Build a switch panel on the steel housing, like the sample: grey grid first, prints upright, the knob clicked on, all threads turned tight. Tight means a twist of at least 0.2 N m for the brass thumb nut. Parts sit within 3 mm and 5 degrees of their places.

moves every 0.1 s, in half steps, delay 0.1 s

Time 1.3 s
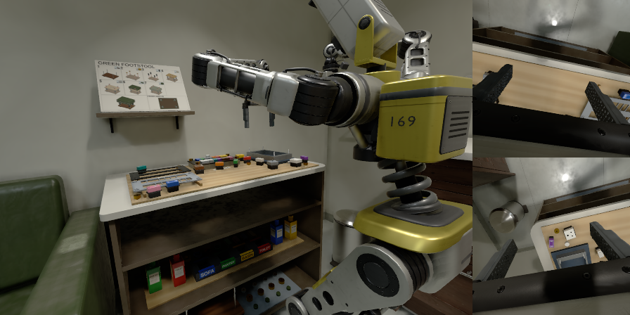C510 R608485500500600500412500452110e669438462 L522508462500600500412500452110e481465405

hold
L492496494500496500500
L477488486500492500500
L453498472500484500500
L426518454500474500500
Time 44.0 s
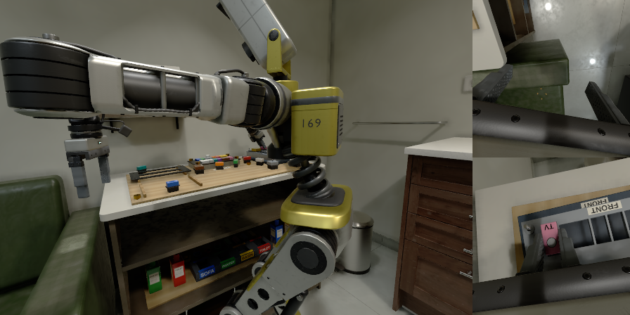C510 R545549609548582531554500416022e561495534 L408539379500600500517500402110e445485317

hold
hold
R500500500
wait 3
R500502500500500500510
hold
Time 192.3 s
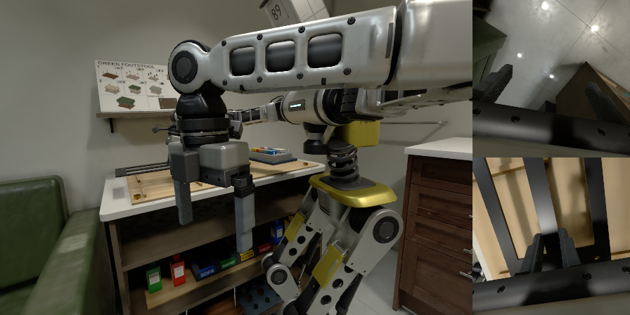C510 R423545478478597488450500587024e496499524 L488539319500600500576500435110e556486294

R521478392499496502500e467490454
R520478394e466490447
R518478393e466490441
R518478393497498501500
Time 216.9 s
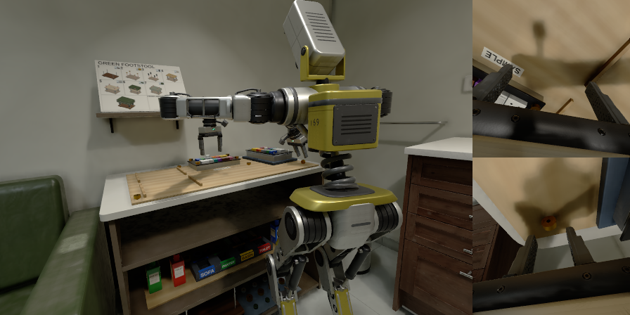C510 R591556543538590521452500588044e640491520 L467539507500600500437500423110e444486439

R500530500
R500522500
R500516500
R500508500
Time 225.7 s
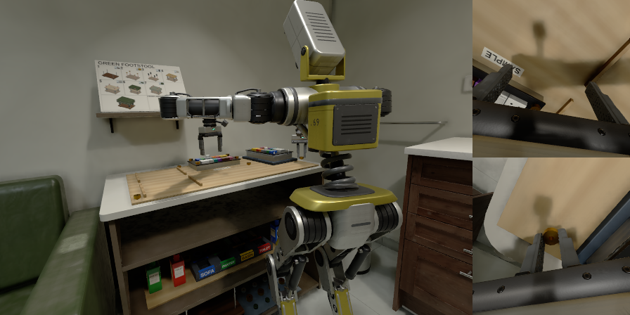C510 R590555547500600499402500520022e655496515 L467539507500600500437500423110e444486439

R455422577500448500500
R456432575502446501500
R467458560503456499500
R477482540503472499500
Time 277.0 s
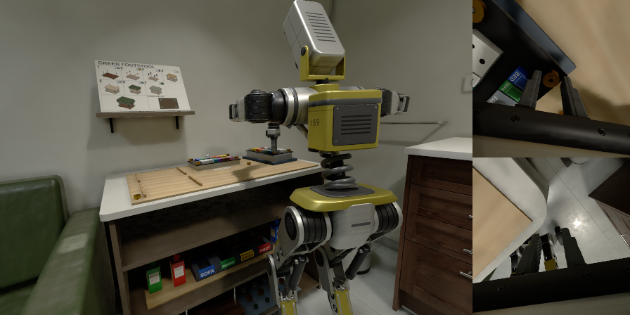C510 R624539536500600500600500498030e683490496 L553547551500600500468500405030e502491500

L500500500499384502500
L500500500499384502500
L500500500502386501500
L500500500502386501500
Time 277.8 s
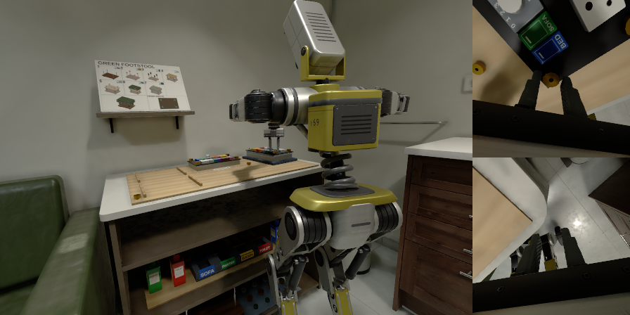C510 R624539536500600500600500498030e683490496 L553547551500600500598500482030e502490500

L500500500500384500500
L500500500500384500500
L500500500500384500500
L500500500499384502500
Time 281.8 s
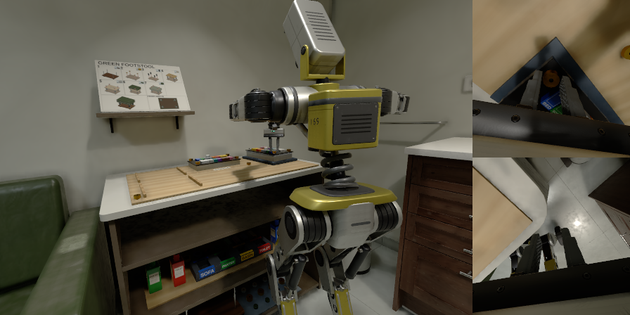C510 R624539536500600500600500498030e683490496 L553547551500600500407500538032e502490500

L500500500500392500500
L500500500500384500500
L500500500500384500500
L500500500500384500500
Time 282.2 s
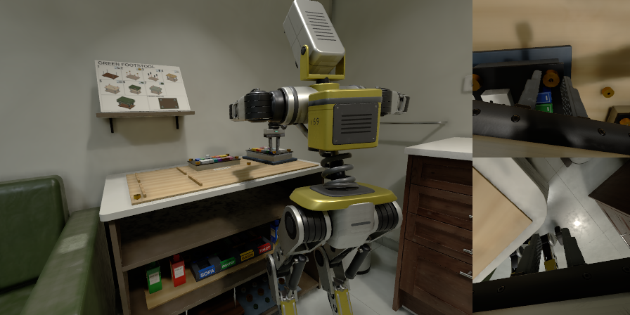C510 R624539536500600500600500498030e683490496 L553547551500600500407500463030e502490500

L500500500500386500500
L500500500500386500500
L500500500500384500500
L500500500502384501500
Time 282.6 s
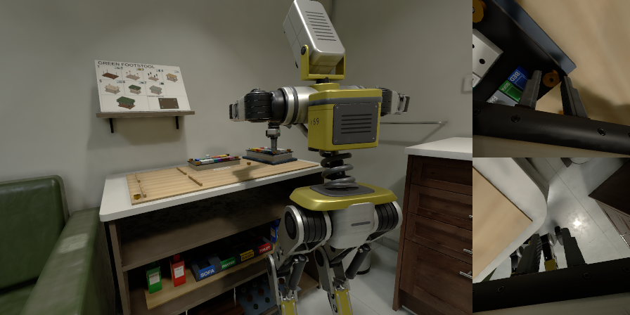C510 R624539536500600500600500498030e683490496 L553547551500600500467500405030e502490500

L500500500502384501500
L500498500500384500500
L500500500500384500500
L500500500500384500500
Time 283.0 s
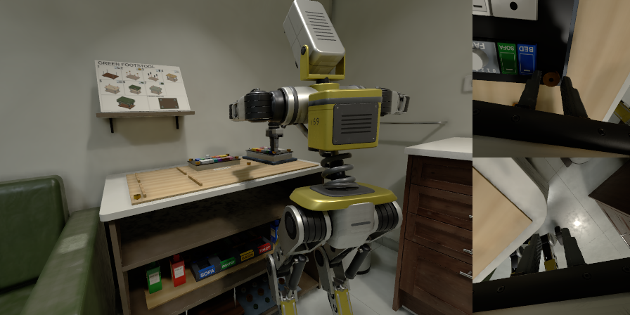C510 R624539536500600500600500498030e683490496 L553547551500600500551500414030e502490500

L500500500500384500500
L500500500500384500500
L500500500500384500500
L500500500500384500500
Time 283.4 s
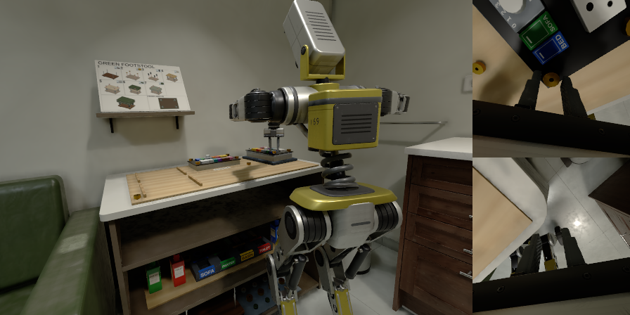C510 R624539536500600500600500498030e683490496 L553547551500600500599500483030e502490500

L500500500500386500500
L500500500500386500500
L500500500500384500500
L500500500499384502500
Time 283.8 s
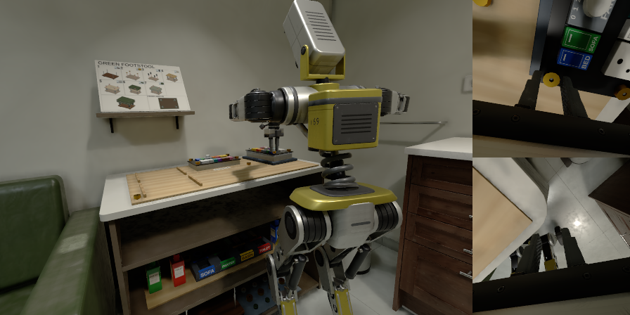C510 R624539536500600500600500498030e683490496 L553547551500600500578500563030e502490500

L500500500499384502500
Re502500501 L502500501500384500500e502492501
L500500500502384501500
L498500499500392500500
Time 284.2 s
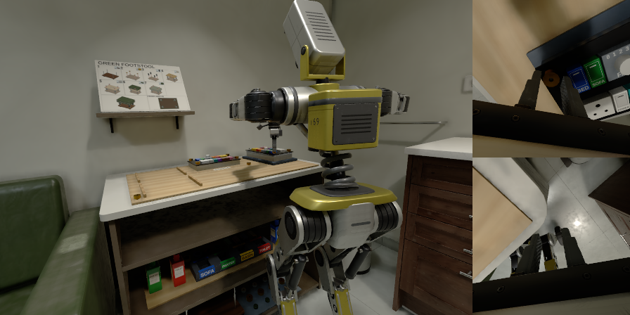C510 R624539536500600500600500498030e683490496 L553547551500600500502500600030e503490500

L500500500500432500500
hold
L500500500500496500500
hold
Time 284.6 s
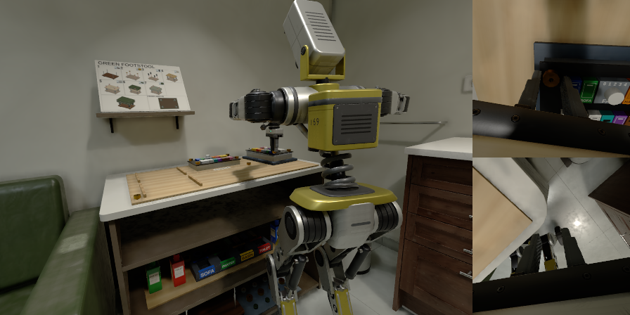C510 R624539536500600500600500498030e683490496 L553547551500600500462500593030e503489500

hold
L501500498500550500488
L500500500500596500500
L500500500500614500500
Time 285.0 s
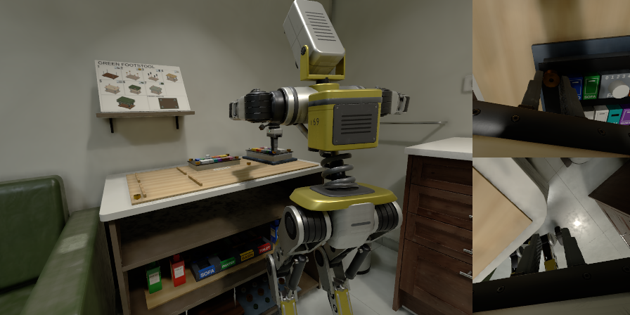C510 R624539536500600500600500498030e683490496 L553547551500600500475500597025e502489500

L500500500500616500500
L500500500500616500500
L500500500500616500494
L500500500500616500500
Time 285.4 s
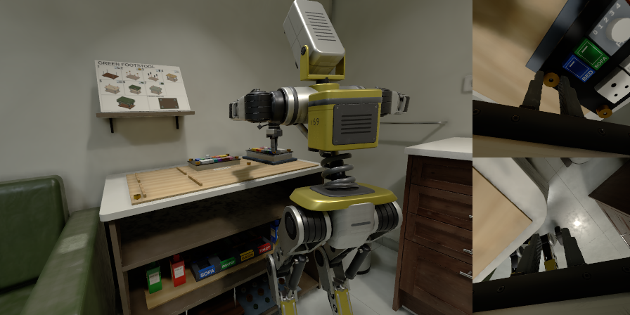C510 R624539536500600500600500498030e683490496 L553547551500600500565500576023e502489500

L500500500500616500500
L500500500500616500500
L500500500500616500500
L500500500500616500500
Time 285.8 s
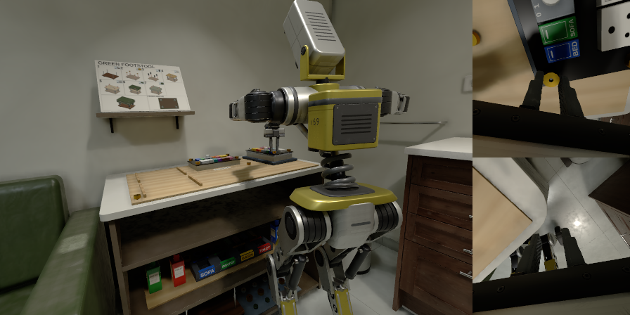C510 R624539536500600500600500498030e683490496 L553547551500600500600500500023e502490500

L500500500500616500500
L500500500500616500500
L500500500500616500500
L500500500500616500500
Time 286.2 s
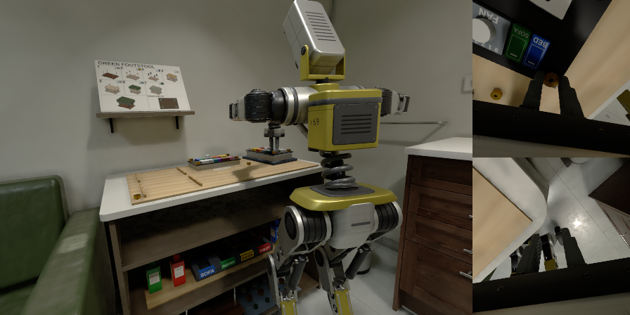C510 R624539536500600500600500498030e683490496 L553547551500600500565500424023e502490500

L500500500500616500500
L500500500500616500500
L500500500500616500500
L500500500500616500500
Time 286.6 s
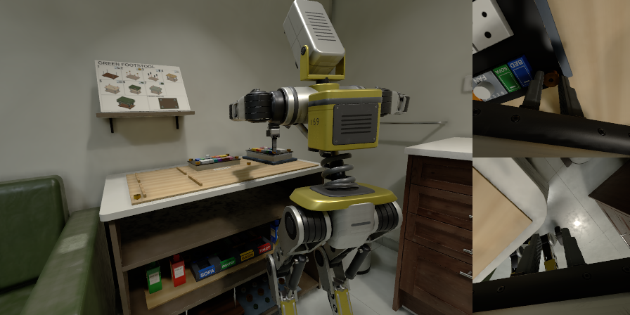C510 R624539536500600500600500498030e683490496 L553547551500600500485500401023e502490500

L500500500500616500500
L500498500500614500500
L500498500500614500500
L500498500500616500500
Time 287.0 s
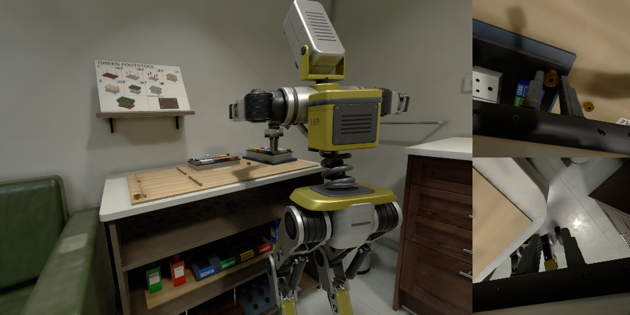C510 R624539536500600500600500498030e683490496 L553547551500600500415500447023e502490500

L500498500500616500500
L500498500500616500500
L500498500500600500510
L500498500500520500507
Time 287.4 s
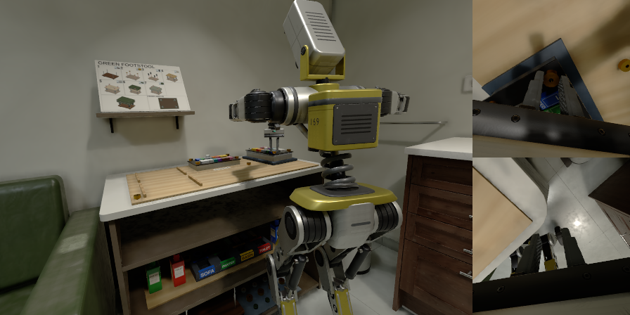C510 R624539536500600500600500498030e683490496 L553547551500600500404500528023e502490500

L500500500499434502500
L500500500500392500500
L500500500500384500500
L500500500500384500500
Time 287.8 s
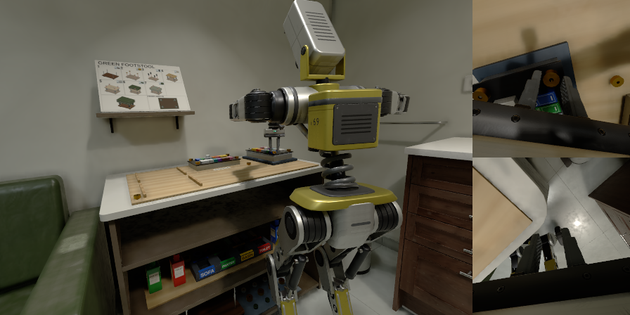C510 R624539536500600500600500498030e683490496 L553547551500600500401500483030e502490500

L500500500500384500500
L500500500500384500500
L500500500500384500500
L500500500500384500500
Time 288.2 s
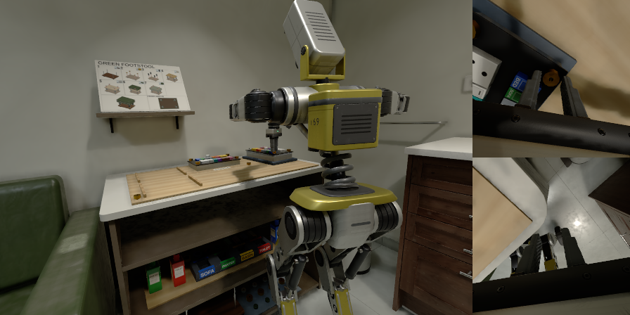C510 R624539536500600500600500498030e683490496 L553547551500600500449500414030e502490500

L500500500500384500500
L500500500500384500500
L500502500502384501500
L500502500502384501500
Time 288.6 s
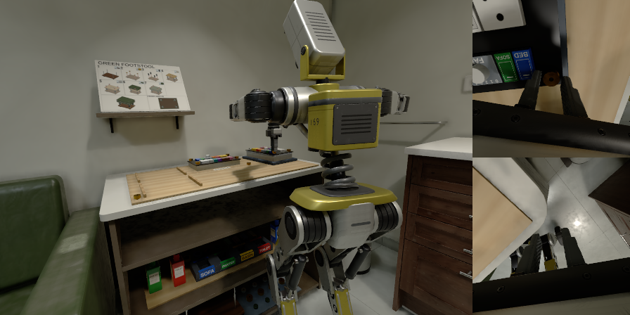C510 R624539536500600500600500498030e683490496 L553547551500600500532500405030e503490500

L500500500500384500500
L500500500500384500500
L500500500500384500500
L500500500500384500500
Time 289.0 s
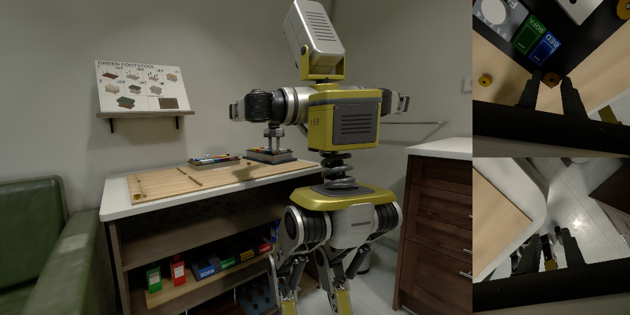C510 R624539536500600500600500498030e683490496 L553547551500600500588500453030e502490500

L500500500500384500500
L500502500500384500500
L500506500500384500500
L500508500500384500500
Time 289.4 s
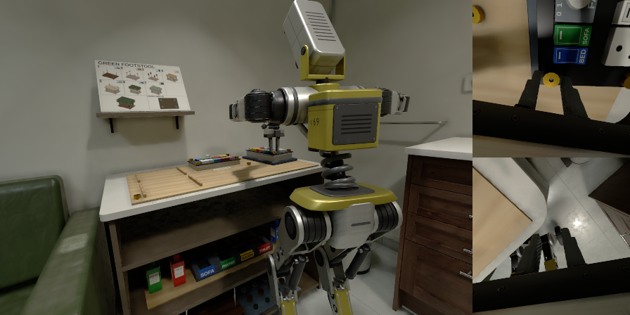C510 R624539536500600500600500498030e683490496 L553547551500600500588500547030e502490500

L500508500500392500500
L500504500499432502500
L500502500499474502500
hold
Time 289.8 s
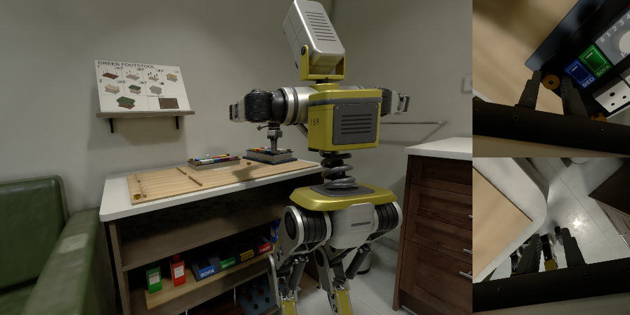C510 R624539536500600500600500498030e683490496 L553549551500600500544500590030e503491500

hold
L501500498500548500470
L501500498500594500500
L500500500500612500500
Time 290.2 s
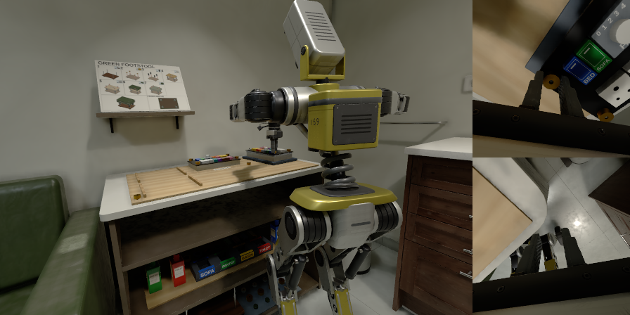C510 R624539536500600500600500498030e683490496 L553549551499600500563501577024e503491500

L500500500500612500500
L500500500498612499500
L500500500498614499500
L500500500498614499500
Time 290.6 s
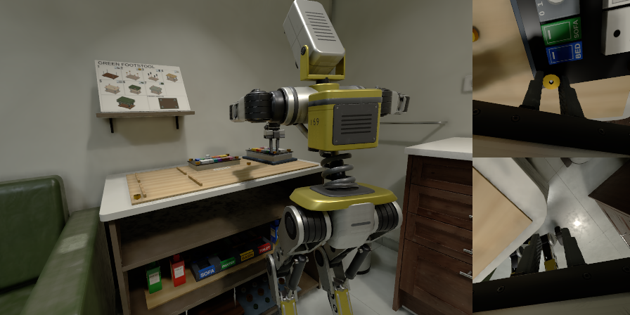C510 R624539536500600500600500498030e683490496 L553549551499600500600501505024e503491500

L500500500500598500510
L500500500500518500506
L500500500500430500500
L500500500500388500500
